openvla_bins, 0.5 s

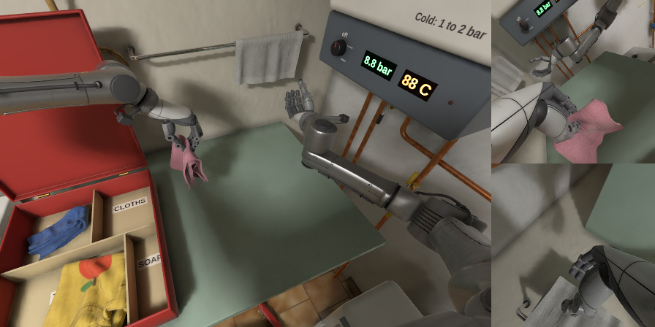R 180 -254 770, -15 -97 20, -9 21 97, 49, tips 13 18 134, 25 84 135, 7 83 135, -11 84 131. L -169 -48 641, 0 70 72, -95 23 -23, 6, tips 18 -44 132, 25 -66 135, 6 -66 135, -11 -62 132. Base. Head -12 46. Camera 647, 0 -69 -72

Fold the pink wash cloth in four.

128 128 128 128 128 128 121 128 128 128 128 128 128 128 128 128 128 128 128 128 128 128 128 128 128 0 128 128 128 128 128 128 128 128 128 128 128 128 128 128 128 128 128
